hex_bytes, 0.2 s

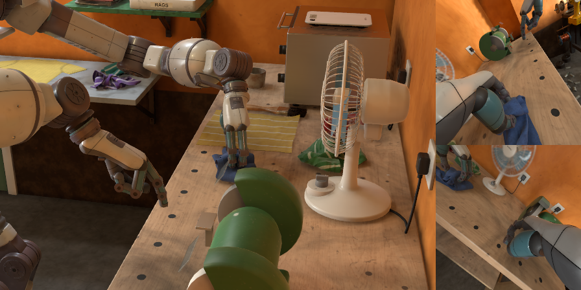R -190 663 1144, -1 100 -9, 100 0 -10, 0, tips 45 96 117, 40 136 149, 7 50 80. L 46 711 1473, 1 100 -8, -17 8 98, 31, tips 21 -32 153, 30 -84 154, 6 -84 154. Base. Camera 1614, 0 42 91, 100 -1 0

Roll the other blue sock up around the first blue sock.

800800800800800800FFF8008008008008008008008008008007F07D38527F97FFB2C7FE81F8008017EE8008007E9800800800800
